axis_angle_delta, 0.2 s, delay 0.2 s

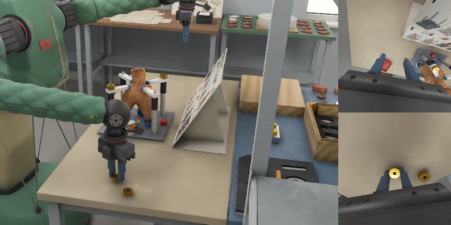R 725 -578 20, 0 0 -100, 94 -33 0, 27. L 734 128 282, 0 0 -100, 16 -99 0, 50. Camera 1192 -1593 752, -26 87 -42, 95 30 3

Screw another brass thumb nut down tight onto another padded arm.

right position: 0.1 3.5 4.8; rotation: 0.01 0.00 1.00 14.0; gripper: 0.0
left position: 0.0 0.0 0.0; rotation: 0.17 -0.98 0.13 0.1
